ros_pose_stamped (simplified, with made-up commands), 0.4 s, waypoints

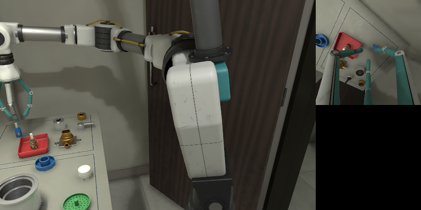R 702 -250 101, 3 1 -100, 47 -88 1, 41, tips 0 -26 199, 23 13 199, -24 13 200. Base. Camera 88 512 548, 10 -89 -44, -99 -12 0
pose: {position: {x: 0.7022, y: -0.2497, z: 0.1010}, orientation: {x: -0.970, y: -0.243, z: -0.016, w: 0.001}}
gripper: {position: 0.0406}
thumb: {thumb_x: 0.0000, thumb_y: -0.0263, thumb_z: 0.1992}
index: {index_x: 0.0232, index_y: 0.0133, index_z: 0.1995}
middle: {middle_x: -0.0236, middle_y: 0.0132, middle_z: 0.1998}
base: {forward: 0.0000, left: 0.0000, turn_left: 0.000}

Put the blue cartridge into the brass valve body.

pose: {position: {x: 0.7283, y: -0.2688, z: 0.0852}, orientation: {x: -0.967, y: -0.253, z: -0.020, w: 0.002}}
gripper: {position: 0.0402}
thumb: {thumb_x: 0.0000, thumb_y: -0.0259, thumb_z: 0.1994}
index: {index_x: 0.0233, index_y: 0.0134, index_z: 0.1994}
middle: {middle_x: -0.0239, middle_y: 0.0138, middle_z: 0.1999}
base: {forward: 0.0000, left: -0.0001, turn_left: 0.000}
